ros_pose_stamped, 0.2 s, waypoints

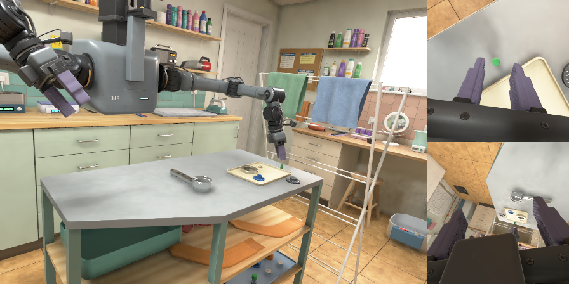R 410 -359 288, 38 51 -77, -91 8 -40, 94. L 540 515 64, 25 24 -94, 70 -71 0, 36. Base. Camera 1055 -629 380, -62 75 -23, 76 65 10
right_pose: {position: {x: 0.4097, y: -0.3589, z: 0.2881}, orientation: {x: -0.678, y: 0.653, z: 0.039, w: 0.335}}
right_gripper: {position: 0.0940}
left_pose: {position: {x: 0.5402, y: 0.5150, z: 0.0644}, orientation: {x: -0.911, y: -0.372, z: -0.165, w: 0.067}}
left_gripper: {position: 0.0360}
base: {forward: 0.0000, left: 0.0000, turn_left: 0.000}

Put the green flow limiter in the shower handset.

right_pose: {position: {x: 0.4097, y: -0.3591, z: 0.2879}, orientation: {x: -0.678, y: 0.653, z: 0.039, w: 0.335}}
left_pose: {position: {x: 0.5426, y: 0.5176, z: 0.0564}, orientation: {x: -0.885, y: -0.431, z: -0.160, w: 0.078}}
